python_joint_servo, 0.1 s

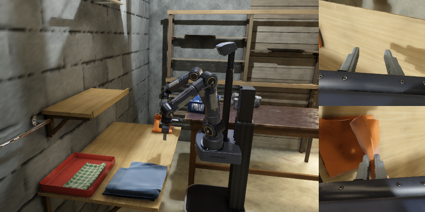R joints -45 39 -67 100 47 74 -37, 452 -147 128, -1 49 -87, -3 87 49, 10. L joints -39 14 -67 111 22 63 -36, 379 276 131, 10 -42 -90, -2 91 -42, 50. Torso joints 417. Base. Camera 172 1816 770, 15 -95 -27, -99 -17 2
right.servo_j([-0.782, 0.679, -1.163, 1.741, 0.813, 1.287, -0.652])
right.gripper.move(0.010)
left.servo_j([-0.679, 0.242, -1.177, 1.936, 0.387, 1.091, -0.636])
left.gripper.move(0.050)
torso.move(0.417)
base.move(0.000, 0.000, 0.000)

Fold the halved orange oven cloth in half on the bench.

right.servo_j([-0.708, 0.684, -1.147, 1.738, 0.831, 1.309, -0.715])
right.gripper.move(0.005)
left.servo_j([-0.682, 0.241, -1.178, 1.935, 0.384, 1.093, -0.633])
